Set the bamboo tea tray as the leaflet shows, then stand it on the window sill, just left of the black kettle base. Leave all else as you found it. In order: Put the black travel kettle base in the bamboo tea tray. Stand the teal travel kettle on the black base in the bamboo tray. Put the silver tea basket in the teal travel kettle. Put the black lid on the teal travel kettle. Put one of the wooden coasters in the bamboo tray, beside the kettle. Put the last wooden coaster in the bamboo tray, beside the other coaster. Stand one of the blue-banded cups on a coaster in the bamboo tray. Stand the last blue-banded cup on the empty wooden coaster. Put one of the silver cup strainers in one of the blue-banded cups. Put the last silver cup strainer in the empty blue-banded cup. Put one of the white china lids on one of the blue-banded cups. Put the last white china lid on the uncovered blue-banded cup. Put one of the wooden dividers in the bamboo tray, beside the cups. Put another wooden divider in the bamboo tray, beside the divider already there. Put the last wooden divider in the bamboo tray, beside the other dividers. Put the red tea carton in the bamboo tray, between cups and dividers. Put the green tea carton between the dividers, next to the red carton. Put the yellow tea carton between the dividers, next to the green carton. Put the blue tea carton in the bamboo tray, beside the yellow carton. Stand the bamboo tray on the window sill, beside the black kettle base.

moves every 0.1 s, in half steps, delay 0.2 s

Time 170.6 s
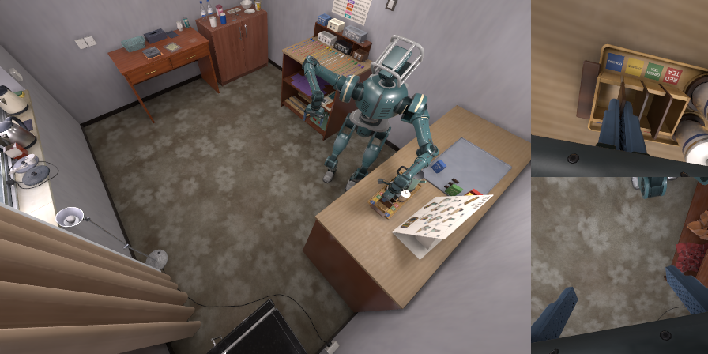C558 R575777540501600500585499448110e570712614 L675807398502600500578499562003e729753449

L500514500
L500528500
L500534500
L500534498
L500528498
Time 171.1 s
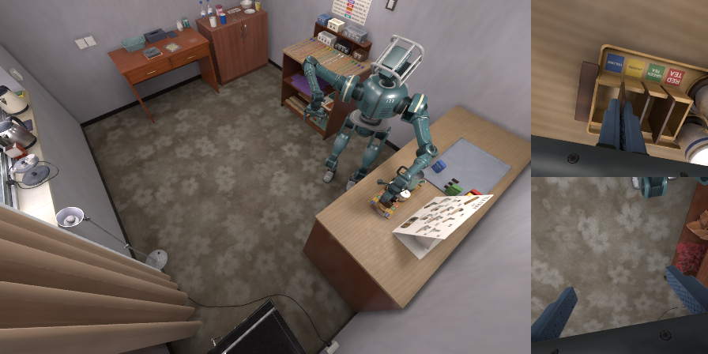C558 R575777540501600500585499448110e570712614 L675811398502600500578499562003e728756449

L500520500
hold
L498504500
hold
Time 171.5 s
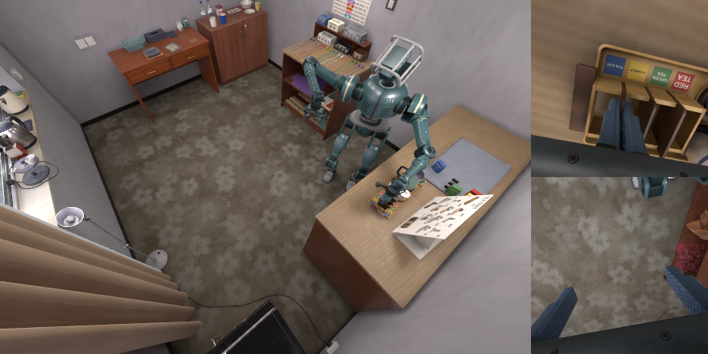C558 R575777540501600500585499448110e570712614 L675816398502600500578499562003e728758450

hold
L500500500500500502511
hold
hold
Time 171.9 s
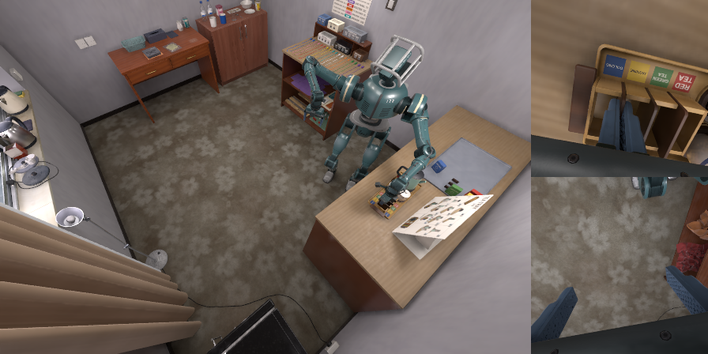C558 R575777540501600500585499448110e570712614 L674816398502600500578499562008e728758450

hold
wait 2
L502468500
L508436501500502500540
L533422503500512500540
